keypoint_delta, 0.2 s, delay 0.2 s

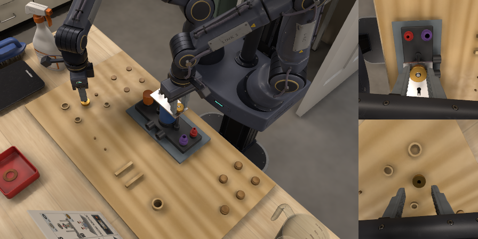R -256 931 777, 0 100 0, -21 0 98, 46. L 54 850 667, 0 100 0, -81 0 -59, 28. Base. Camera 1014, 5 81 59, 100 -6 0

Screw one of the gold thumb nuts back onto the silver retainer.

R500500500500500500500500500 L500501501520499534479499465 B500500500
